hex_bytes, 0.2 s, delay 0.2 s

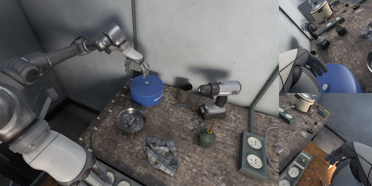R -137 388 132, 0 100 0, 89 0 -46, 104, tips 9 -10 133, 25 112 135, 7 113 135, -11 113 131. L -35 507 674, 0 100 0, -95 0 30, 76, tips 11 -5 133, 24 -97 135, 7 -98 135, -11 -98 131. Camera 688, -2 69 72, 100 3 0

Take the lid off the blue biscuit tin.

8008008008008008000008008008008008008008008008008008008007C47AF84880080080067480D7A380D80085D80D803862800801850800
